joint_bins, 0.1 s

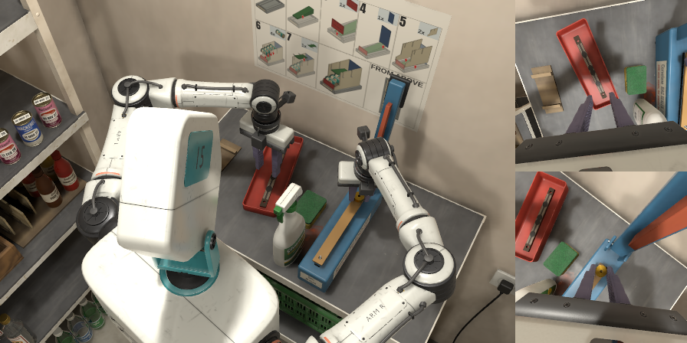R joints 99 15 -102 73 97 -70 20, 582 -23 106, 20 16 -97, 62 -79 0, 27. L joints 100 42 -95 95 98 -91 63, 485 202 130, 0 0 -100, 16 -99 0, 40. Torso joints 397. Camera -146 -395 1253, 43 43 -79, 67 -74 -4

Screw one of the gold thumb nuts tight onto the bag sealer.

132 120 122 126 125 124 178 33 128 128 128 128 128 128 128 80 128
